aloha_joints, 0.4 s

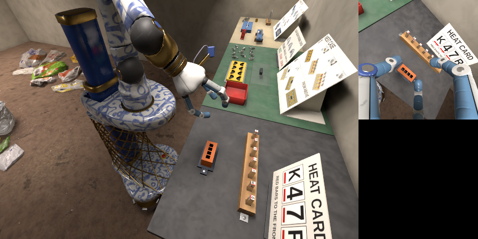R joints 18 -10 -12 130 50 43 2, 455 -76 250, 63 27 -72, 41 -91 2, 59, tips 0 -44 147, 29 17 147, -29 17 147. Torso joints 524. Base. Camera 548 -446 558, -35 61 -71, 87 49 -1
[0.311, -0.179, -0.212, 2.267, 0.872, 0.748, 0.035, 0.41, 0.000, -0.044, 0.147, 0.029, 0.017, 0.147, -0.029, 0.017, 0.147, 0.524, 0.000, 0.000, 0.000]

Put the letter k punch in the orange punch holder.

[0.194, 0.176, -0.015, 1.856, 0.318, 0.794, 0.890, 0.22, 0.000, -0.024, 0.146, 0.019, 0.011, 0.147, -0.019, 0.011, 0.147, 0.524, 0.000, 0.000, 0.000]
